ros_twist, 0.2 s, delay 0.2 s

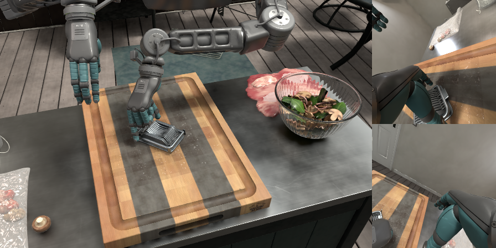R 573 -276 257, 0 0 -100, 100 0 0, 96, tips 15 -12 123, 21 106 124, 4 106 125, -13 107 122. L 525 -170 72, 14 18 -97, -82 58 -1, 62, tips 15 6 125, 15 -100 125, 6 -43 74, -10 -40 66. Base. Camera 1264 -145 723, -75 8 -66, 11 99 0

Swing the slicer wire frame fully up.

right_twist: {linear: {x: 0.000, y: 0.000, z: 0.000}, angular: {x: 0.00, y: 0.00, z: 0.00}}
right_gripper: {position: 0.096}
right_thumb: {thumb_x: 0.000, thumb_y: 0.000, thumb_z: 0.000}
right_index: {index_x: 0.000, index_y: 0.000, index_z: 0.000}
right_middle: {middle_x: 0.000, middle_y: 0.000, middle_z: 0.000}
right_ring: {ring_x: 0.000, ring_y: 0.000, ring_z: 0.000}
left_twist: {linear: {x: -0.002, y: 0.002, z: -0.008}, angular: {x: 0.00, y: 0.00, z: 0.00}}
left_gripper: {position: 0.063}
left_thumb: {thumb_x: 0.000, thumb_y: 0.000, thumb_z: 0.000}
left_index: {index_x: 0.000, index_y: 0.000, index_z: 0.000}
left_middle: {middle_x: 0.000, middle_y: 0.000, middle_z: 0.000}
left_ring: {ring_x: 0.000, ring_y: 0.000, ring_z: 0.000}
cmd_vel: {linear: {x: 0.000, y: 0.000}, angular: {z: 0.00}}
